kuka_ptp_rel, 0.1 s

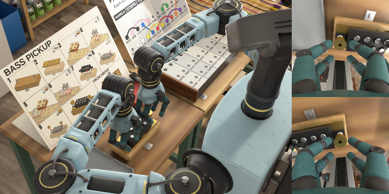R joints 89 35 -94 114 -87 86 -1, 378 -74 76, -10 2 -99, -17 -98 0, 30, tips 19 -24 132, 19 23 131, -19 23 131, -19 -23 131. L joints 79 31 -84 112 -93 93 -2, 377 56 76, -10 -2 -100, 13 -99 1, 30, tips 18 23 131, 19 -23 131, -19 -22 131, -19 23 131. Torso joints 639. Base. Camera -73 584 1016, 40 -55 -73, -80 -60 1

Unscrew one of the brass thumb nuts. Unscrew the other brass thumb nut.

R: PTP_REL {A1 0.41, A2 0.67, A3 -0.31, A4 0.46, A5 0.19, A6 -1.86, A7 12.02}
R: GRIP(29.8)
L: PTP_REL {A1 0.64, A2 0.26, A3 -0.63, A4 0.58, A5 -0.72, A6 0.34, A7 -12.89}
L: GRIP(30.0)
